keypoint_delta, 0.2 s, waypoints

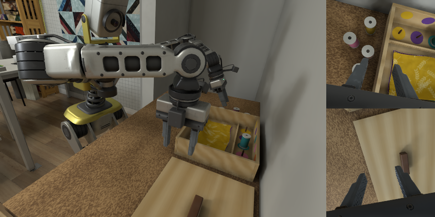R 52 274 351, 0 100 0, 89 0 -45, 55. L 314 330 768, 42 88 -21, -45 0 -89, 47. Base. Camera 1241, 2 44 90, 100 -5 0

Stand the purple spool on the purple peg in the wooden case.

R499500499 L501505535498500500498500500 B500500500
